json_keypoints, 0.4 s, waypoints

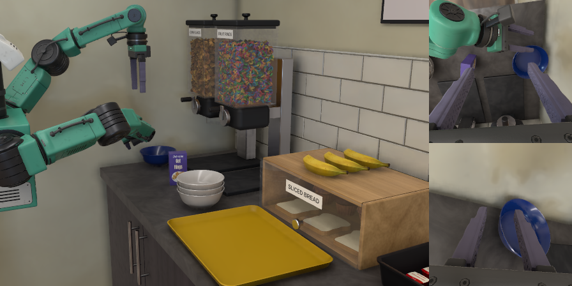R 500 306 97, 31 80 -52, 90 -8 42, 40. L 496 217 307, 0 0 -100, 0 100 0, 80. Camera 43 -1317 522, 42 87 -25, 90 -43 0
{"right": {"points": [463.3, 210.2, 159.5, 473.2, 307.9, 84.3, 527.5, 303.4, 109.5]}, "left": {"points": [496.1, 216.8, 427.2, 496.0, 266.7, 307.1, 496.1, 166.7, 307.2]}}

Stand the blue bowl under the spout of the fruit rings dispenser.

{"right": {"points": [464.8, 210.8, 155.1, 475.1, 308.6, 80.1, 529.3, 303.9, 105.5]}, "left": {"points": [496.2, 216.4, 427.1, 496.2, 266.4, 307.1, 496.3, 166.4, 307.1]}}
